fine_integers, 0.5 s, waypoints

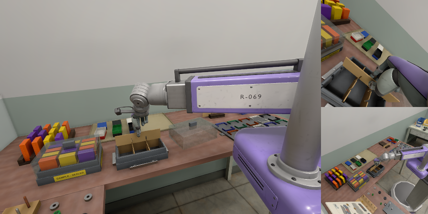R 320 541 115, 0 0 -100, 95 30 0, 0, tips 15 39 122, 24 54 121, 6 53 122, -8 30 70, -17 31 63. Base. Camera -283 418 441, 95 2 -33, 1 -100 -5
31993,54119,11452,-18574,-25336,5,6,1507,3861,12198,2392,5407,12098,592,5327,12211,-829,2985,7026,-1746,3116,6277,0,0,0

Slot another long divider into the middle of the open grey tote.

32380,54036,10546,-17808,-25441,232,0,1407,4261,12098,2329,5212,12086,592,5127,12211,-881,2949,6864,-1650,3157,6387,0,1,-1
